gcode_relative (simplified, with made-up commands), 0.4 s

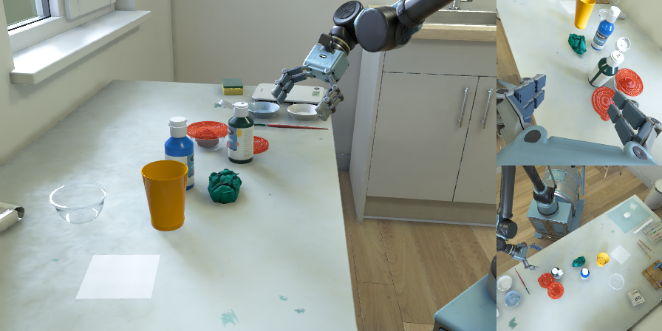R 807 142 123, -5 73 -68, 99 12 6, 120. Camera 11 938 498, 70 -57 -43, -63 -78 2

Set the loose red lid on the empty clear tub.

G91 G1 X84.1 Y-4.1 Z-26.8 A-1.6 B2.8 C-6.4 S119.9
